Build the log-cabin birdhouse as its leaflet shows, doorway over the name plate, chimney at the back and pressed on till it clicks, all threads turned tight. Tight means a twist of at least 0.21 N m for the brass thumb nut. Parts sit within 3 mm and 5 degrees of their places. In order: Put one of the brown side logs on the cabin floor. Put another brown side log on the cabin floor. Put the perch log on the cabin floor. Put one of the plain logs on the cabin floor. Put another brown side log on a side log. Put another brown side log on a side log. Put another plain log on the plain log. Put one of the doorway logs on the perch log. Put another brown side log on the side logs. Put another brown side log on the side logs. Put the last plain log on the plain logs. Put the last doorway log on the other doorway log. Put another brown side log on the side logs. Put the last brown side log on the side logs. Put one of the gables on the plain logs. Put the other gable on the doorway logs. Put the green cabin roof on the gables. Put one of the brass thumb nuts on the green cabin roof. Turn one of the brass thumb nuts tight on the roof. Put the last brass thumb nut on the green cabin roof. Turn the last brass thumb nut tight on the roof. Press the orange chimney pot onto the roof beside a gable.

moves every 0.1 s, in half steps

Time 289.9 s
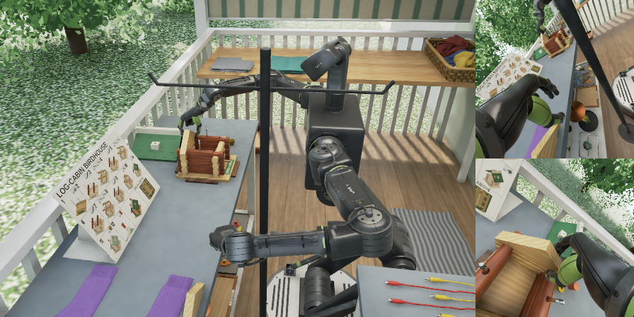C531 R443691624497600497401498517038t515521624i523574626m507574625r490542560l479539555e535648663 L487696451493597523528525407040t515481625i523426626m506426625r490460566l479461560e568642410

Ri500498500r500498504l500500502 Lt500495499i500505499m500505499r500500499l500500499
Rr500499505l500500502 Lt500498500i500501500m500501500r500500499
R501490502 L501492502499498498500t500493499i500504499m500503499
R503478500l500500502 L501484502499494498500t500501500i500498500m500498500r500500501
R503460500r500500501 L500474500497488500500r500500501
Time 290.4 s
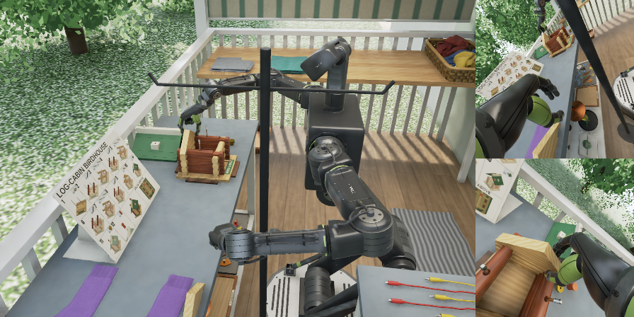C531 R443688624497600497401498517037t515521624i523572625m507573625r490540566l478539558e534648663 L487694450493597522532524408034t515477624i523429625m506428625r490460566l479461559e568642410

R503440500l500500502 L496466498497480500500
R502434522e503468500 L488468492496474498500
R501440557l501500501 L479476484493470498500
R500456587 L475488482492466496500
R500472602500502500500 L473500481492464496500
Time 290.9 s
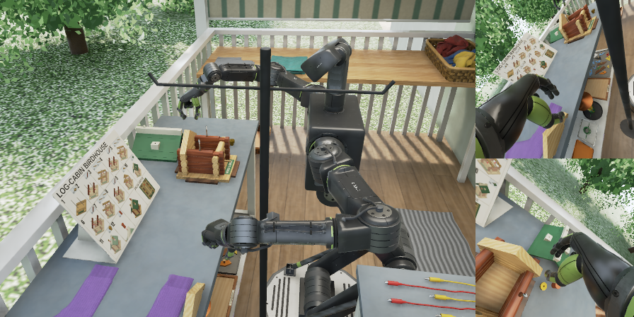C531 R443674637497600497401498517037t515521624i523572625m507573625r490540566l479539559e537642664 L482688446490598514556517419037t515479624i523427625m506427625r490460566l479461559e571640411

R500482609 L473508481493464495500
R502486608501500502500 L475512482495464497500
R500486602e518496509 L476516484493466495500
R502488595 L477518482493464495500
R501490582 L477520482493464495500
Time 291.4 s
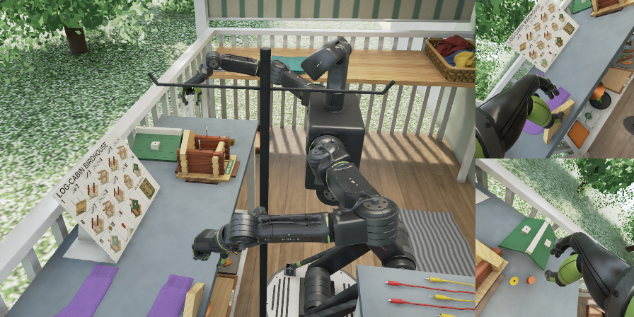C531 R442670665497600497402498517037t515521624i523572625m507573625r490540566l479539559e542642667 L474693441492600506581510442037t515479624i523427625m506427625r490460566l479461559e570635411

R500494562 L477520482495466494500
R501492538 L477520482495464494500
R503496516 L475522482496464495500
L473524481498466494500
L474524478498468494500
